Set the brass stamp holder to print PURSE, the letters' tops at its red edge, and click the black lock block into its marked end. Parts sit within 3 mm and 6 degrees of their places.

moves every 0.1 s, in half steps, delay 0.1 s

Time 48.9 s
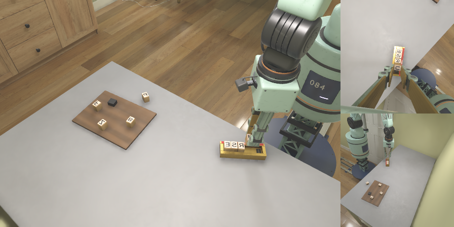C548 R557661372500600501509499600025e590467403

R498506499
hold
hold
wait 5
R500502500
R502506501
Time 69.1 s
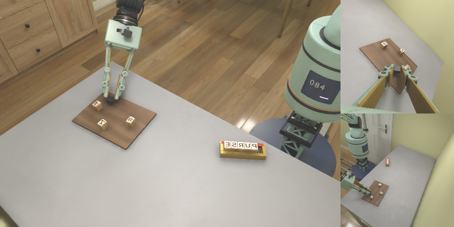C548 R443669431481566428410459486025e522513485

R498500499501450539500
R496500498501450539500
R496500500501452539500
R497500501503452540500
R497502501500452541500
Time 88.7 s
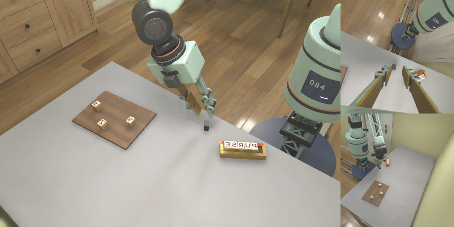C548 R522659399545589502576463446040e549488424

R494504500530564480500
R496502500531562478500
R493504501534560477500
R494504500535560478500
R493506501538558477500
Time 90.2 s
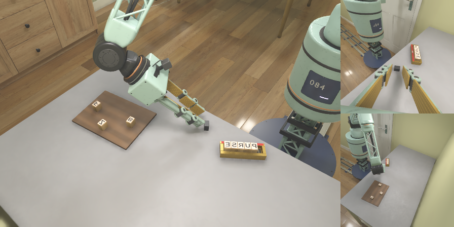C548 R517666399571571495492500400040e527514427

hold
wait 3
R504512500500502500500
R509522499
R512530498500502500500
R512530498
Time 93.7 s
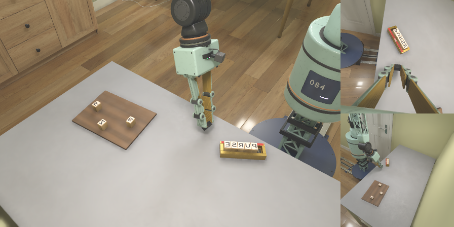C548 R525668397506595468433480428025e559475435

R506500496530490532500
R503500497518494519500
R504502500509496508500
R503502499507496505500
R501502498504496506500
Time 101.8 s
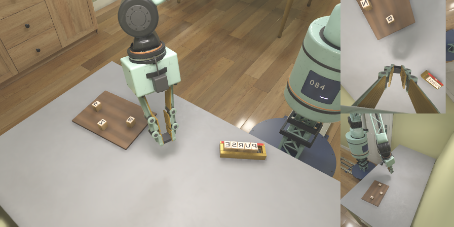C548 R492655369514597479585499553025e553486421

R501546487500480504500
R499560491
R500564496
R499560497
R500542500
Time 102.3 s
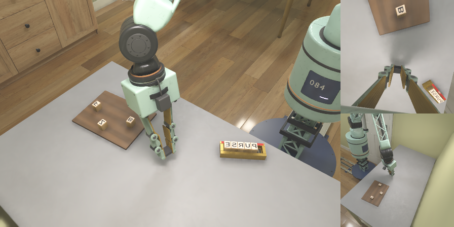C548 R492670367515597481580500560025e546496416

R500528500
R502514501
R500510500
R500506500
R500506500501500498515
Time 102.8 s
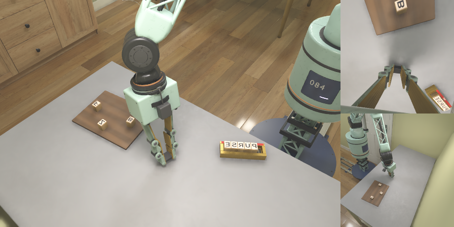C548 R492675367514597480580501560025e544498415

hold
hold
hold
hold
hold
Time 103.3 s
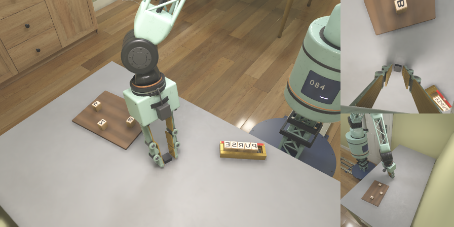C548 R492675367515597480580500560040e544499415

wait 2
R500482500
R500460500
R504434495504500502500
R508426491508500501500
R511444489523500501500
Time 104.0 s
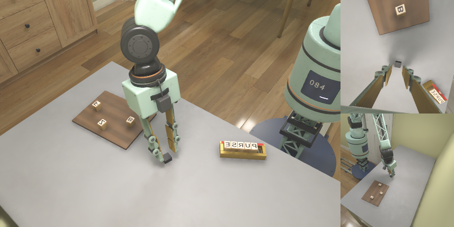C548 R493663366514598482580500560040e550491416

R508472491538500503500
R505494487548500510500
R506498492554502516500
R506498492555502523500
R507500490556502532500
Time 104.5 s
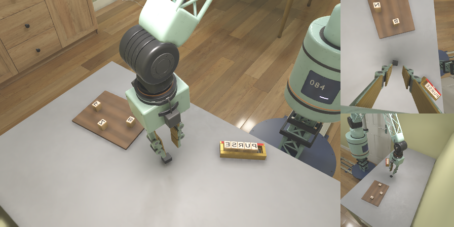C548 R495659364504598520582485555040e559493397

R507502490555500540500
R505506487553496549500
R505506489550494552500
R506516485537492546500
R507528483525492534500
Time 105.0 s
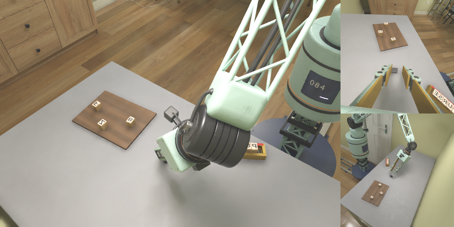C548 R497661361470577556585496552040e572504371

R505532489516494520500
R504530495
R500518500
R502508501
R502502501
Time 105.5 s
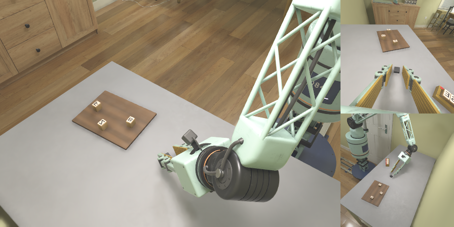C548 R497666360462570560584500554040e573511364

hold
hold
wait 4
R497512503
R494524508
R492532509
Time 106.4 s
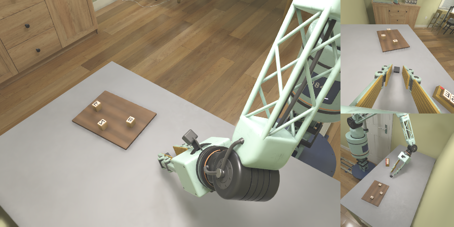C548 R497668361462570560584500554040e572513363

R493530510
R494526508
R494522508
hold
R499504502
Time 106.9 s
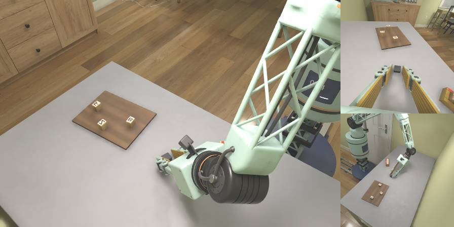C548 R495675363462570560584500554040e569517362

hold
R500500500498500499472
hold
hold
hold
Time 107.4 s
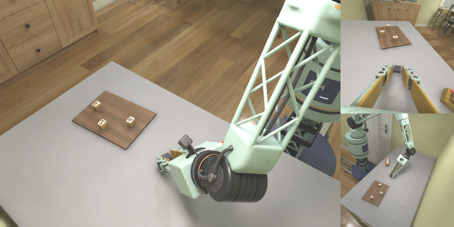C548 R495675363462571560584500554026e569516363

hold
hold
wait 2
R500484500
R500466500
R498454504501502498500
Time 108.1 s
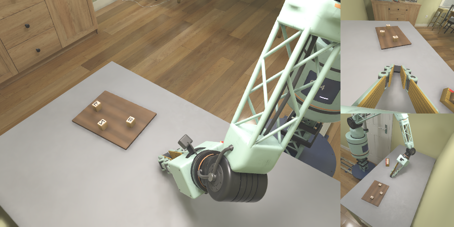C548 R495673363462571559584500554025e570514364

R495458507500504494500
R492472508499506478500
R492486508497508462500
R490500509490508452500
R492502509484508450500
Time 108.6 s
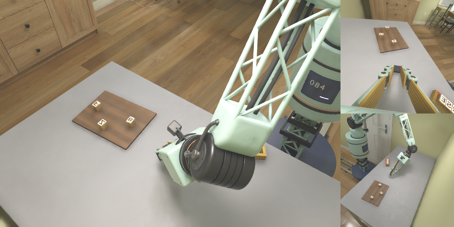C548 R494665365478577559585485551025e564510372

R493502510477504451500
R492504508473502452500
R494502508468502452500
R493502506465500455500
R493502506461498458500
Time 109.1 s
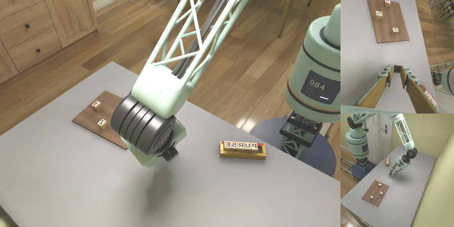C548 R492665366515590542574461556025e549512388

R493502506458498461500
R492502508455498463500
R495500507451498466500
R495502507450498470500
R493502506448500474500
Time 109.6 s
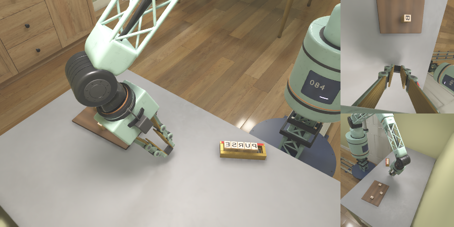C548 R491665368543590509558465573025e535516406

R493502506447500477500
R491502505446500479500
R493504506446502484500
R493508506450504485500
R492518508465504491500
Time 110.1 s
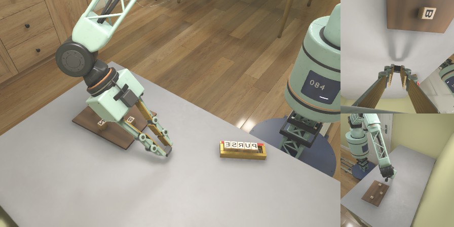C548 R489665369558577472553491585025e523523424

R492532508483504495500
R498538504494502498500
R499534502
R500526500
R500518500501500503515
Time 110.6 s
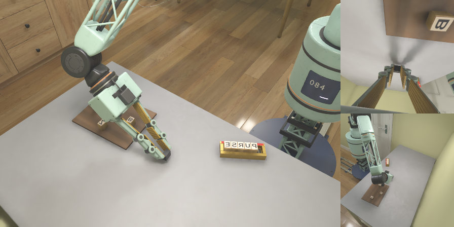C548 R488673370560570462554500584025e518531427

R501510498
hold
R500500500500500500500
hold
hold
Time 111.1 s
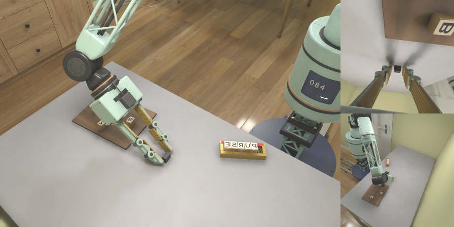C548 R488675370560571462554500584040e518532427

hold
R500482500
R500464500502500501500
R505458498512500512500
R511468494527500524500
R517478490536498533500
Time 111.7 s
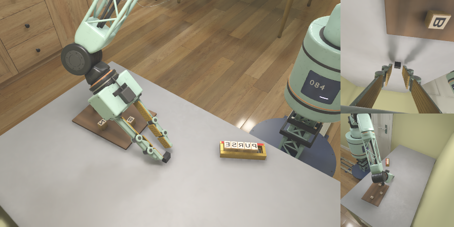C548 R489669370556576466554498584040e524520424

R515488491541496541500
R512494492539496547500
R515492491535496552500
R512492492528496551500
R514492488521496548500
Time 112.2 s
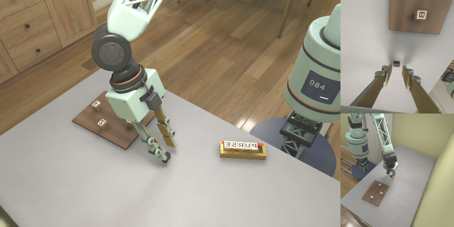C548 R492666368523597492555494583040e548496411

R512492492513496536500
R512494492507496525500
hold
hold
hold
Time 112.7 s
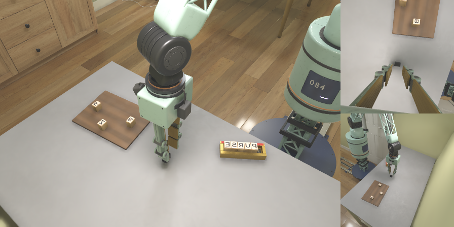C548 R495665366500600499554501584040e558488406

hold
hold
R500500500
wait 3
R500512500
R500524500
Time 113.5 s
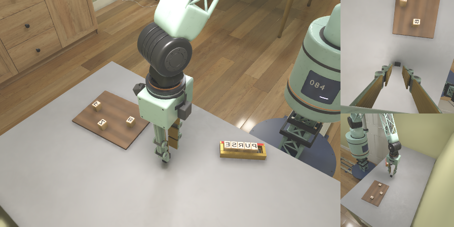C548 R495665366500600500554500584040e558489406

R498532499
R500532500
R500526500
R500518500
R499508502
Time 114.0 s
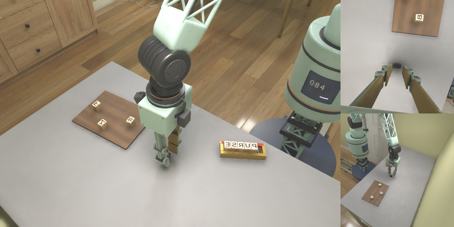C548 R495672366500600500554500584040e554493404

hold
R500500500
R501500498500500500472
hold
hold
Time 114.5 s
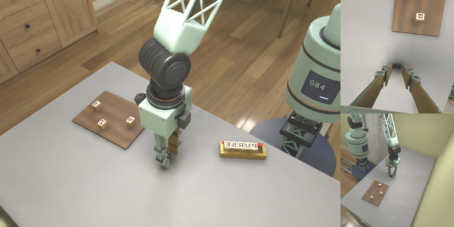C548 R495673366500600500554500584040e554494404

hold
hold
hold
hold
hold
R500482500
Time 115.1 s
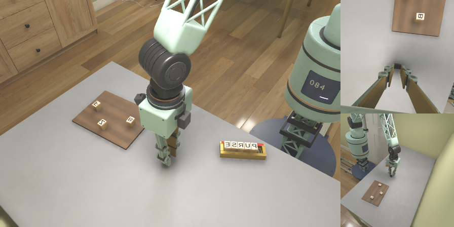C548 R495673366500600500554500584025e554494404

R502462501
R510432502
R525420502
R563432505503492499500
R597460506503482499500
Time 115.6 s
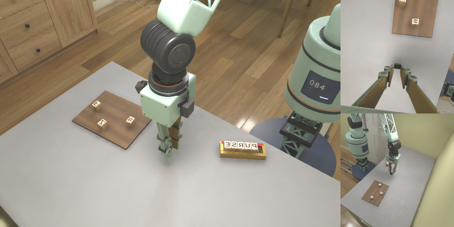C548 R499659366499600499554501584025e565482408

R619486507503476499500
R624496509502474496500
R626500510502472496500
R626500510500470494500
R626500510500470494500
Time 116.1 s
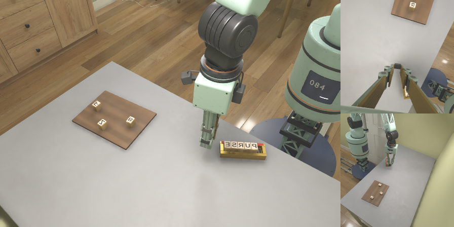C548 R530655369497600500533501595025e583469408

R622502508502472494500
R618502509502476494500
R607502508502480494500
R586514508500486494500
R563524505500492496500
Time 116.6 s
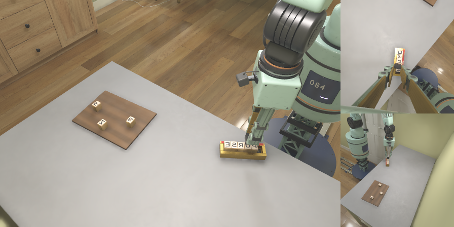C548 R561656371498600500511500599025e597463405

R534530501
R513526501
R500516500
hold
hold
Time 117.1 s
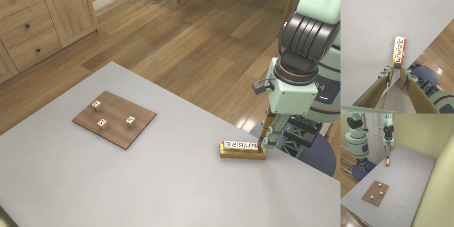C548 R567661371500600500509500600025e595466401

hold
hold
hold
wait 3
R500504500
R500508500501498498500
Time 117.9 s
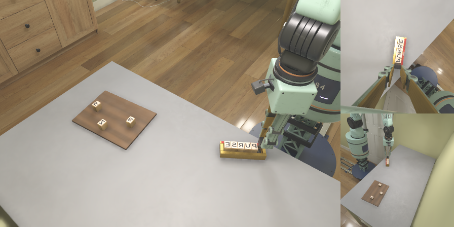C548 R567662371499600500508500600025e595466401

R500510500
R500510500
R500510500
R500512500
R500512500
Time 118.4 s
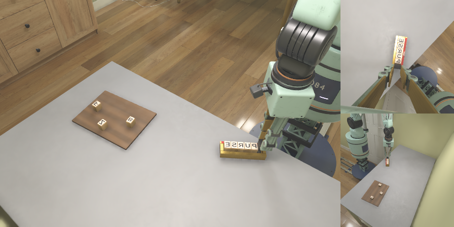C548 R567665371500600500508500600025e593468399

R500510500
R500510500
R500512500
R500512500
R500510500
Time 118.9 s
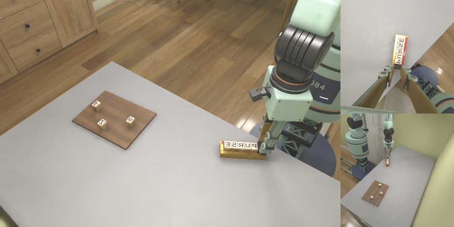C548 R567668371500600500508500600025e591470397

R500510500
R500510500
R500510500
R500510500
R500512500
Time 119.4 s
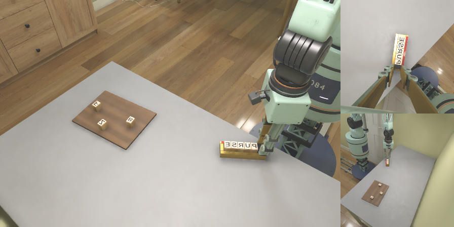C548 R567670371500600500508500600025e590472396

R500516500
R500516500
hold
R500514500
R500510500
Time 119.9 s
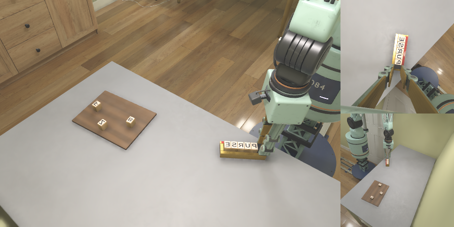C548 R567670371500600500508500600025e590472395

R500506500
R500502500
R500500500
R500498500
hold
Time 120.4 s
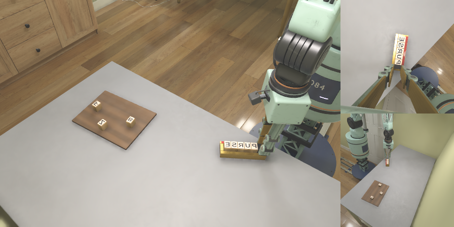C548 R567670371500600500508500600025e590472396

R500496500
hold
hold
hold
hold
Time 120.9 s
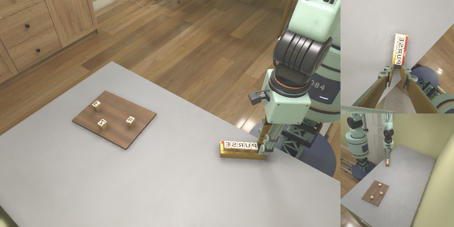C548 R567670371500600500508500600025e590472396

R500500500
R500502500500500500515
hold
hold
hold
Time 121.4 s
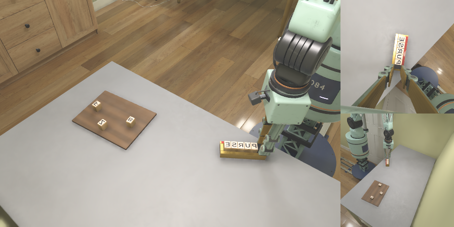C548 R567670371500600500507500600035e590472396

hold
hold
R500498500
R500484500
R500464500
R500442500
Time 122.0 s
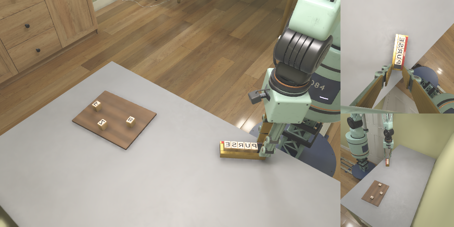C548 R567667371500600500508500600040e592470398

R500428500
R502426501
R502436501
R500454500
R498472499
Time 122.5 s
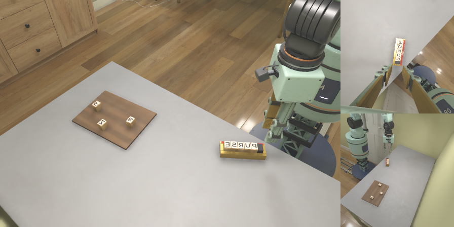C548 R567649371500600500508500600040e603459410

R498486499
R500496500
hold
hold
hold
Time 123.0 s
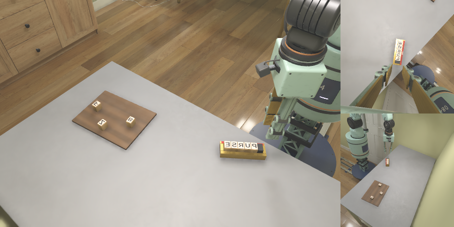C548 R567648371500600500508500600040e603458411

hold
hold
hold
hold
hold
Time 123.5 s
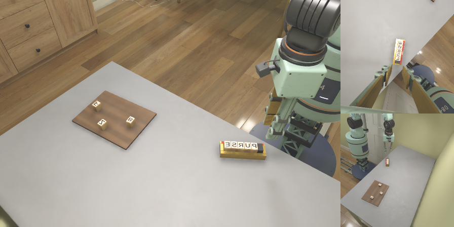C548 R567648371500600500508500600040e603458411

hold
hold
hold
hold
hold
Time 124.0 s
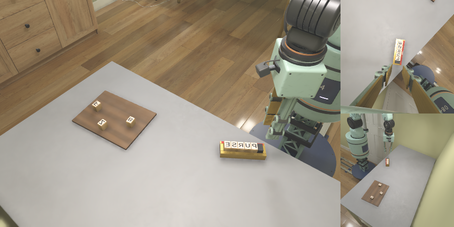C548 R567648371500600500508500600040e603458411

done
